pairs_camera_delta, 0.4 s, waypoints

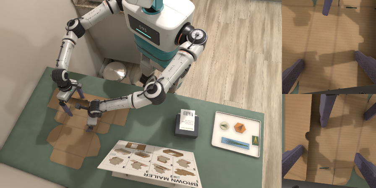R -395 69 1063, 3 62 78, -30 75 -58, 128. L -318 156 1070, -39 36 85, 1 -92 39, 127. Base. Camera 1023, -11 -39 -91

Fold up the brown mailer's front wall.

R: position x=+6 y=-24 z=+17 rotation rx=+5.0 ry=+0.9 rz=-1.0 grip=+1 | L: position x=+3 y=+4 z=+15 rotation rx=+0.1 ry=+1.4 rz=+0.4 grip=+1 | base forward=+0 left=+0 turn_left=+0.0
